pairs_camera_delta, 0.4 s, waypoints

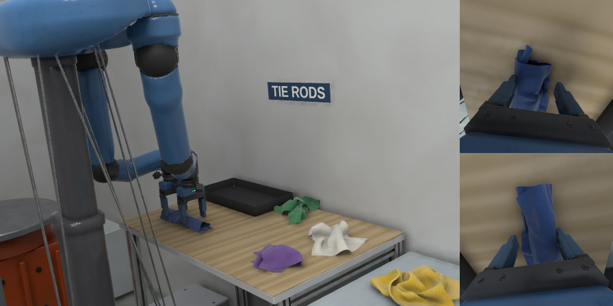R -136 239 2000, 9 97 22, -79 21 -58, 76. L -215 223 2103, 9 97 21, 79 -20 58, 76. Base. Camera 1544, -9 -97 -22

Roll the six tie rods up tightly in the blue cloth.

R: position x=+8 y=-3 z=+5 rotation rx=+0.0 ry=+0.0 rz=-0.1 | L: position x=+8 y=-5 z=+6 rotation rx=+0.0 ry=+0.1 rz=+0.0
